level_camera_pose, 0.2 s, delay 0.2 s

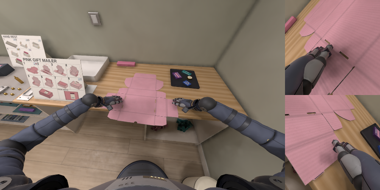R 272 576 352, 2 100 -6, -29 7 96, 29, tips 55 104 74, 27 143 97, 4 152 103, -18 145 97, -40 121 88. L -213 577 374, -3 100 -5, -41 -6 -91, 29, tips 56 -104 74, 27 -143 97, 4 -153 101, -18 -145 97, -40 -121 88. Base. Head 0 49. Camera 1374, 0 75 66, 100 0 0
R568644338502600494471507596029t500500500i500500500m500500500r500500500l500500500 L447644343497600495459494409029t500500500i500500500m500500500r500500500l500500500 B500500500 E500500

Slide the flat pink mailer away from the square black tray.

R556645334499600503471497596029t501500500i500499501m500501500l499502497 L443647346502600503446504416026m503505506l500499497
